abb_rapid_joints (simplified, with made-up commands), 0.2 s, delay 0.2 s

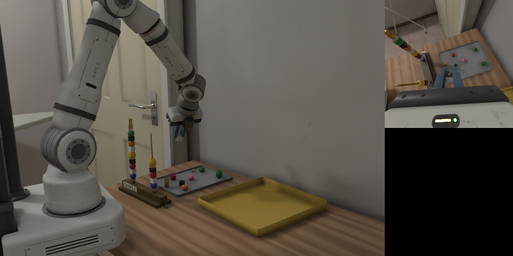R joints -12 19 123 57 44 61, 482 220 225, 3 60 -80, 100 -5 0, 17. Torso joints 511. Base. Camera -159 -1109 614, 45 86 -24, 88 -47 -3
MoveAbsJ [-11.7,18.6,122.7,56.6,44.2,60.6], v10, fine, tool0;
g_MoveTo 16.5;
Set_torso [511.3];
Set_base [0.0,0.0,0.0];

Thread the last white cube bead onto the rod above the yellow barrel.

MoveAbsJ [-9.0,8.1,129.3,47.8,54.3,57.2], v300, fine, tool0;
g_MoveTo 13.3;
